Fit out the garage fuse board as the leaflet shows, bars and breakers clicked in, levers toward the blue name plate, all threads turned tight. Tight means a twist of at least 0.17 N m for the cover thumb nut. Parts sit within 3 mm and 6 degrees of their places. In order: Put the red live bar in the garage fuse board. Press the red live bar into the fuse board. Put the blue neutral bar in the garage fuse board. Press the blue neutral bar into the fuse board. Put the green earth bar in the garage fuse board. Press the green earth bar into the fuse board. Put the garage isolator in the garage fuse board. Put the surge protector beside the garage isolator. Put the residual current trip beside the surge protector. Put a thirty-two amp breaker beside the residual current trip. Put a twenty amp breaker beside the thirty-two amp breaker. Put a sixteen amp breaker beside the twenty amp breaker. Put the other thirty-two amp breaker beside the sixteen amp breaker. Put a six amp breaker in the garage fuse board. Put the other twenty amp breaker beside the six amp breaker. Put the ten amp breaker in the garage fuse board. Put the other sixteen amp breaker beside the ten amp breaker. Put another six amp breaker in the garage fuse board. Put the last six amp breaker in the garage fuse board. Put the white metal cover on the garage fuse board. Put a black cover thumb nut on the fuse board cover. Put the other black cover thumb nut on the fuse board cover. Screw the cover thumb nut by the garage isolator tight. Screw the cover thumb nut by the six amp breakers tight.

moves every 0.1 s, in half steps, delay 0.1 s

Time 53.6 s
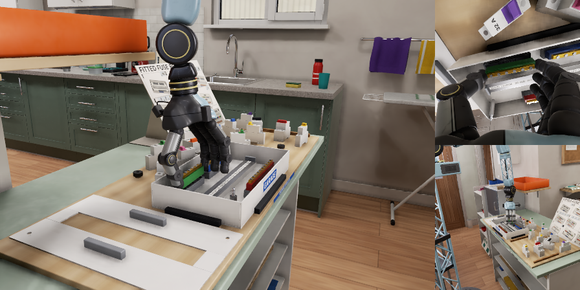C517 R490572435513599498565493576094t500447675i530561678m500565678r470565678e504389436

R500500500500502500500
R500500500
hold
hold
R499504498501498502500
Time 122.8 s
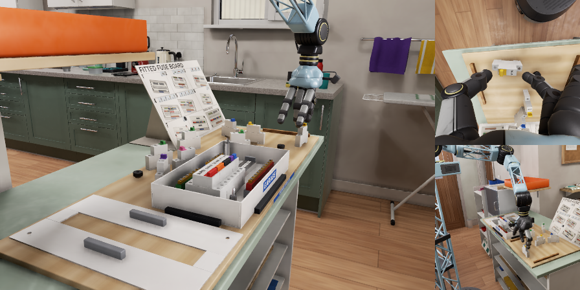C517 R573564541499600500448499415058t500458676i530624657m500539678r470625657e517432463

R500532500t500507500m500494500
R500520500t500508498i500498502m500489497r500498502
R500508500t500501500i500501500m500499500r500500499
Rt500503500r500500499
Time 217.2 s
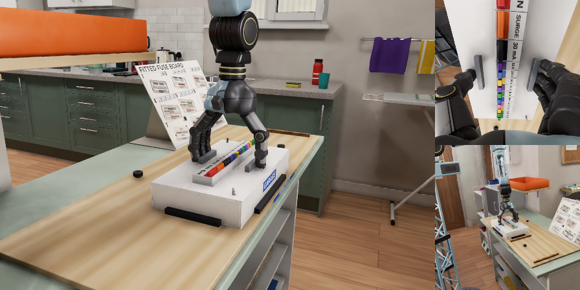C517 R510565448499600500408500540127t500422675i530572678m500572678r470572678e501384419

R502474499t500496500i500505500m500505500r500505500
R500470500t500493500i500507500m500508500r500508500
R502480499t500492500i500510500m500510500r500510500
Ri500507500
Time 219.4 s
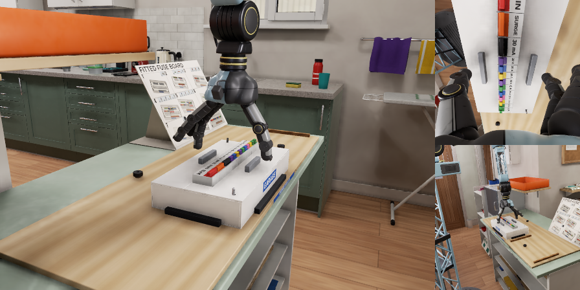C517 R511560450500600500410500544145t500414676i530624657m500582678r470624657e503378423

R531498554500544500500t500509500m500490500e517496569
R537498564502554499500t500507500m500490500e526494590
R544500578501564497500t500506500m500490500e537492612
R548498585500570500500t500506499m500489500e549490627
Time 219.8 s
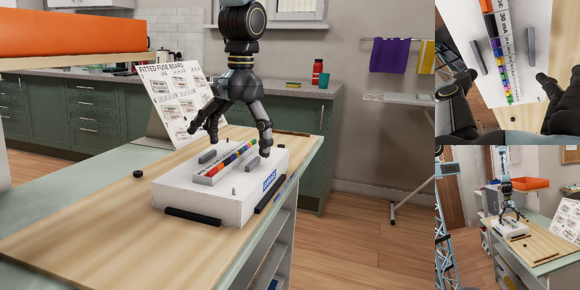C517 R517560461500600501429500570121t500425677i530624657m500569678r470624657e508377440

R553498592502572499500t500507499m500489500e554492624
R553498589502572499500t500508499m500489500e560492618
R552498590502572499500t500508500m500489500e569492618
R552498590503574501500t500509500m500488499e585490624
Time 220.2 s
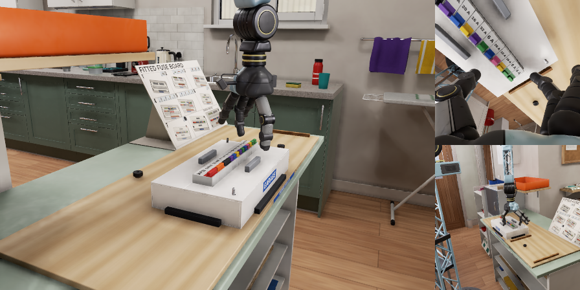C517 R527560479502600501472499596100t500433676i530624657m500556678r470624657e520376465

R554496594503576501500t500509500m500488494e591492620
R555498593503578501500t500509500m500489489
R553496592503576501500t500509500m500490486
R553498589502574499500t500509500m500491488
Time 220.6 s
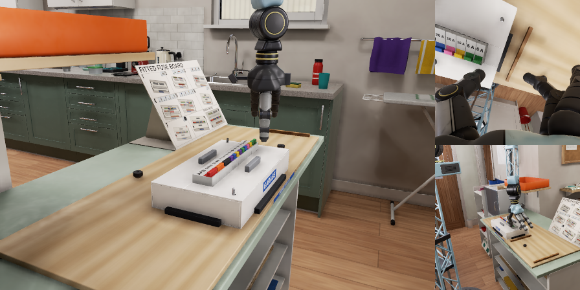C517 R538559497502600502526497597074t500443676i530624657m500540670r470624657e538375487

R552498588502572499500t500509497m500495493
R547500579503566501500t500510492m500496497
R541504569503558501500t500511487m500497499
R534516559503550501500t500511485m500497500
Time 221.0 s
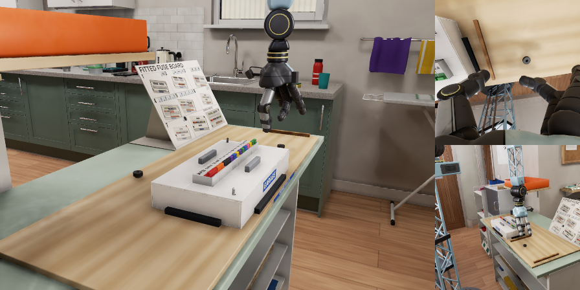C517 R548559514504600502568496573054t500455671i530624657m500532660r470624657e555375501

R527536551503542501500t500510489
R521558537503530501500t500505498i500500501m500498499
R512568523503520501500t500501504i500497503m500490497r500496504
R504564510t500496502i500500501m500499500r500501500
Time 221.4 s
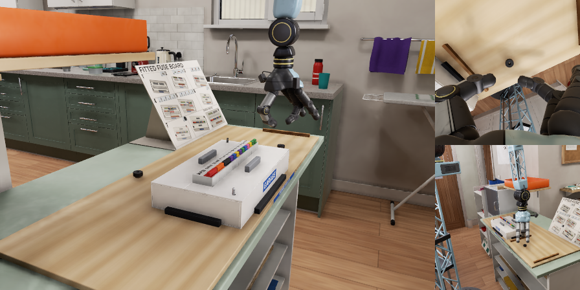C517 R553568523504600502585495552040t500466659i530625657m500529660r470624657e560386507

R502552503502504499500t500500498m500502501
R501536502t500502497
R500520500t500503498
R500508500
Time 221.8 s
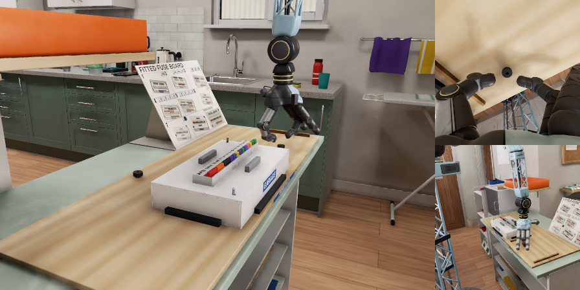C517 R553577525505600502587495549040t500466659i530623658m500529660r470624658e559394507

Rt500502499i500502498
hold
hold
Rt500501500
hold
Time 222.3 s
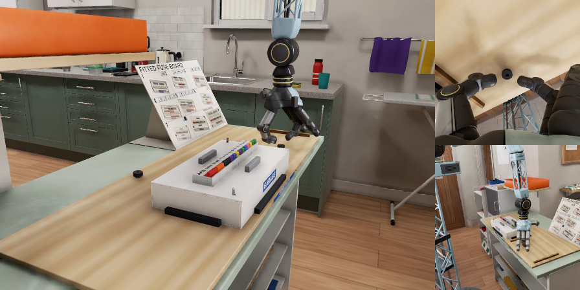C517 R553578524505600503587495549038t500468658i530623659m500529660r470624658e558394507

hold
R500506500
R500514500
R502526499498500501500
R502528499
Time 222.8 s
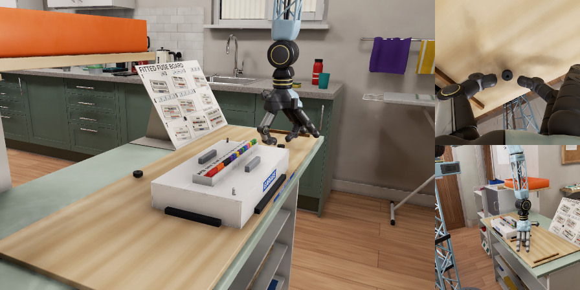C517 R553581524505600502587495549038t500468658i530623659m500529660r470624658e558397507

R502524499
R499516498501500502500
hold
hold
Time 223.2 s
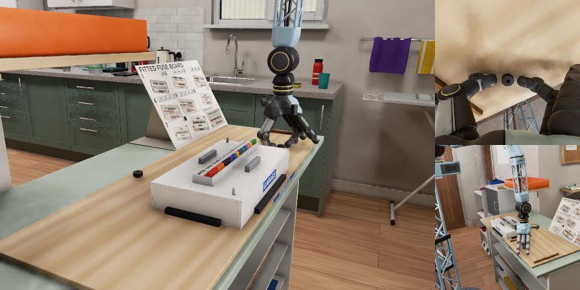C517 R553584524504600502587496549038t500468658i530623659m500529660r470624658e559400508

hold
hold
hold
Rt500503500i500502498m500497500
Rt500505500m500495500
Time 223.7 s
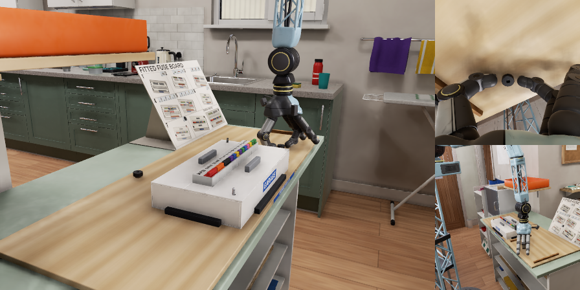C517 R553584524504600502587496549037t500469658i530623659m500529660r470624658e559400508

Rm500495500
Rt500504500m500495500
Rt500503500m500495500
Rt500503500m500495500
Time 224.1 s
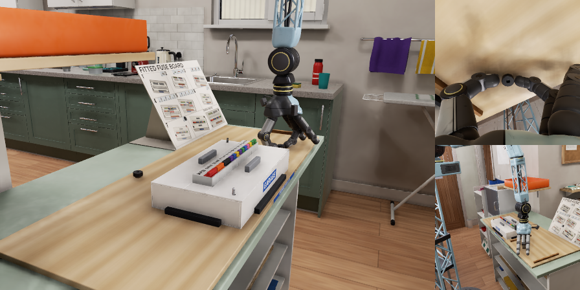C517 R553584524504600502587496549026t500473658i530622660m500522660r470624658e559400508

Rt500503500m500495500
Rt500504500m500495500
Rt500499500m500499500
Rt500501498i500502498m500497498r500499500
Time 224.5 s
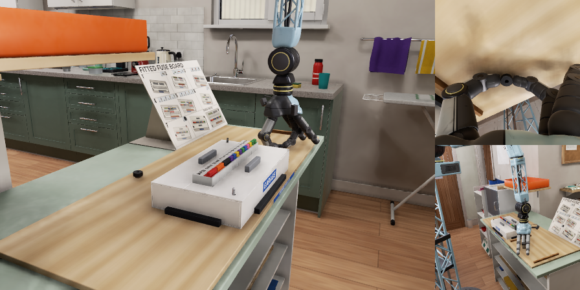C517 R553584524504600502587496549021t500475659i530622660m500519661r470624658e559400508

Rt500503498i500499501m500494497r500497503
Ri500494505m500493496r500493506
Rt500504498i500492507r500492506
Rt500505498i500491507m500493497r500491507
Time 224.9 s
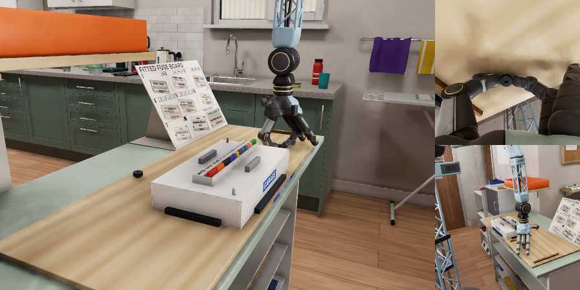C517 R554584524504600502587496549019t500475658i530617664m500518659r470617664e559400508

Ri500493505r500493505
Ri500495503r500493504
Rr500496503
Ri500495503r500494504
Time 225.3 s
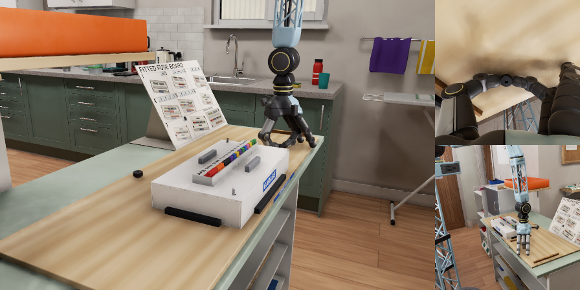C517 R554584524504600502587495549019t500476657i530610668m500518659r470610669e558400508

Ri500492505r500494504
R500500500i500492505r500498501
R499490498
R496476498e517478508
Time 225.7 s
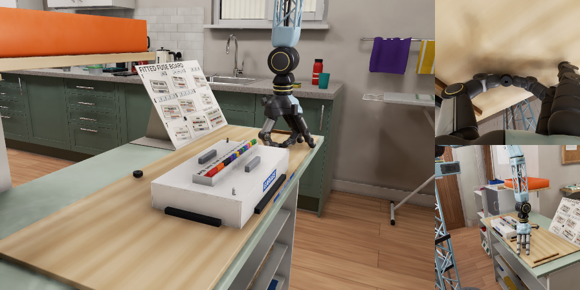C517 R554583524505600503587494549019t500476657i530606671m500518659r470606672e557399507

R490450492
R483430487498498501500i500497501
R458424470500496500500
R435434453500494500500i500497501
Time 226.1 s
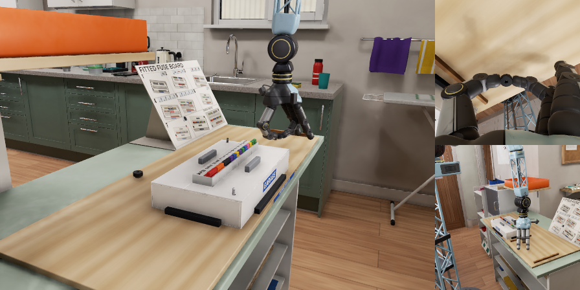C517 R550571522504600503586495550019t500476657i530600674m500518659r470603673e557387505

R414450438499494498500i500496502
R405462432499494498500
R402472429499494498500i500496502
R402474427500494500500e445478445
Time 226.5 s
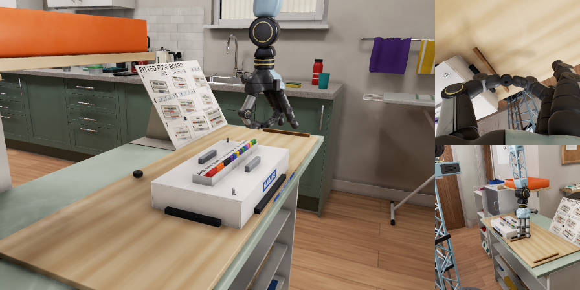C517 R532563509504600503584495554019t500476657i530597676m500518659r470603673e543379492

R407478433500494500500e452482450
R419480442498494501500e456488452
R434488451497494499500e464496461
R447492460e475498471
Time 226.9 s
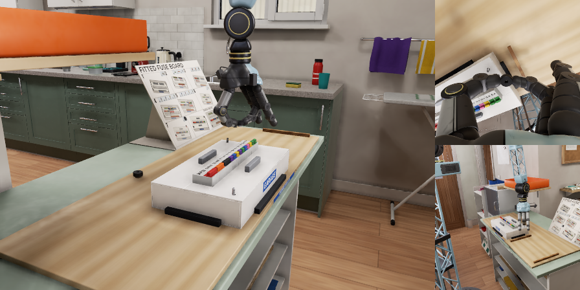C517 R515559497504600502582495557019t500476657i530595676m500518659r470603673e534376483

R465500475500498500500e485502483
R479508485e490508492
R491514494e494512499
R496516498e496514500
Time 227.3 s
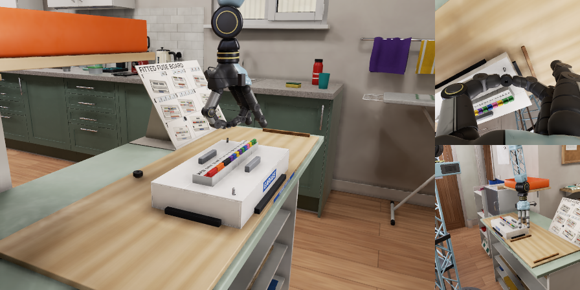C517 R510560493504600502581495558019t500476657i530595676m500518659r470603673e531378480

R500512500e494514499
hold
hold
hold
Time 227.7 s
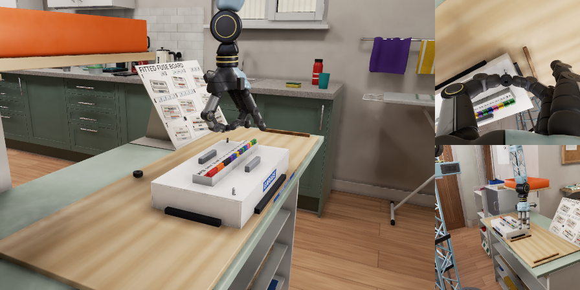C517 R510562493504600502581495558019t500476657i530595676m500518659r470603673e530379480

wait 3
R502508499
R502516499
R502522499
R499522498
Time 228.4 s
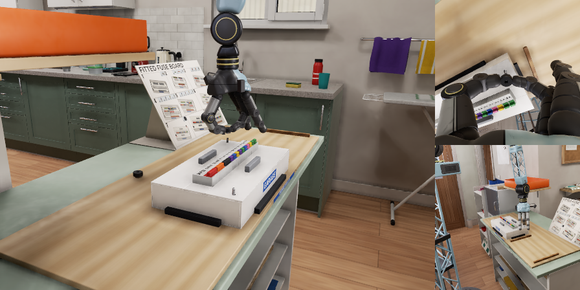C517 R510564493504600502581495558019t500476657i530595676m500518659r470603673e530382480

R499522498
R500518500
R500514500
R500512500
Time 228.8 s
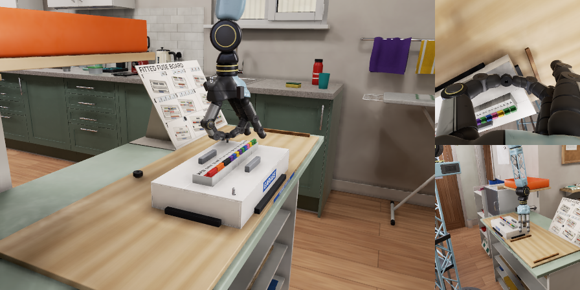C517 R510568493504600502581495558019t500476657i530595676m500518659r470603673e529385480

hold
R500502500
hold
hold
R502502499t500502499m500496498r500503499
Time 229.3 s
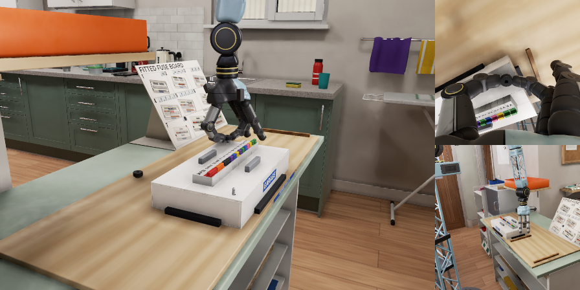C517 R510569493504600502581495558019t500476657i530595676m500518660r470603673e528386480

R502504499t500499500m500499500r500501500
R502502499m500501500
R500496500t500499500
R500484500t500499500m500501500
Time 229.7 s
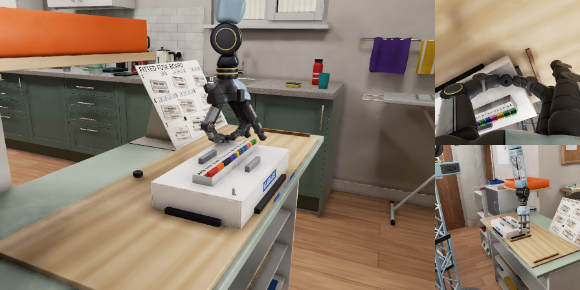C517 R510569493504600502581495558021t500475657i530595676m500519660r470603674e528386480

R500470500t500499500i500502499m500502500r500502499
R500458500t500495501i500505497m500506500r500505497
R501452497t500492500i500517491m500510500r500509494
R499456498t500494500i500519489r500515489
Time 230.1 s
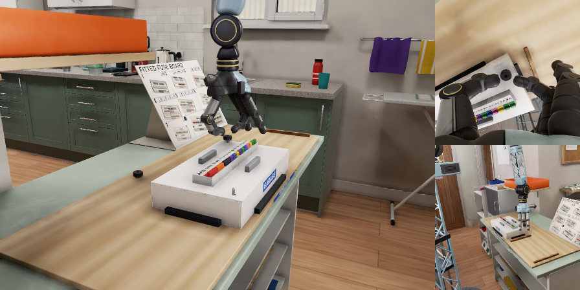C517 R510562493504600503581495558031t500471658i530602673m500525660r470607671e529379479

R496460498500498500500t500498500i500516489r500510492
R489456493499494503500r500507495
R477450486500490504500i500507495r500505496
R460464473503484508500i500506495
